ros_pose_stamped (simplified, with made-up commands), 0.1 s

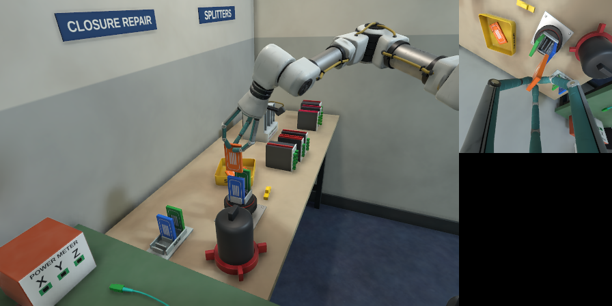R 642 -182 288, 46 -6 -88, 1 100 -6, 10, tips 0 -13 199, 9 5 198, -9 5 199. Base. Camera 298 510 669, 41 -79 -46, -90 -43 -6
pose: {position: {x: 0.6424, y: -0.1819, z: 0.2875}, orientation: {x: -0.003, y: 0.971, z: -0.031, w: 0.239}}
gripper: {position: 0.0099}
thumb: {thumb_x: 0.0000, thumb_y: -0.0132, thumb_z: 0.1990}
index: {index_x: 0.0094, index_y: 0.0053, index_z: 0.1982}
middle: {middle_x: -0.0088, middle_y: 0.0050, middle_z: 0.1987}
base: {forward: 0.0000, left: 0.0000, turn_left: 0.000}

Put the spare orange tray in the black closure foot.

pose: {position: {x: 0.6336, y: -0.1963, z: 0.2871}, orientation: {x: -0.003, y: 0.971, z: -0.033, w: 0.235}}
gripper: {position: 0.0000}
thumb: {thumb_x: 0.0000, thumb_y: -0.0003, thumb_z: 0.1947}
index: {index_x: 0.0009, index_y: -0.0051, index_z: 0.1940}
middle: {middle_x: -0.0005, middle_y: -0.0057, middle_z: 0.1945}
base: {forward: 0.0000, left: -0.0001, turn_left: 0.000}
